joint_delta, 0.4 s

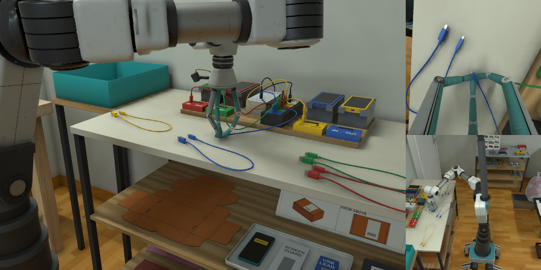R joints 100 48 -102 114 88 -80 78, 569 -195 14, 0 0 -100, 98 -22 0, 5, tips 0 -7 199, 11 6 200, -5 1 199. Torso joints 271. Base. Camera -305 -700 403, 78 51 -36, 55 -84 0

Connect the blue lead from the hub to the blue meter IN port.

R555509540447570435333510t500515494i475486489m522491490
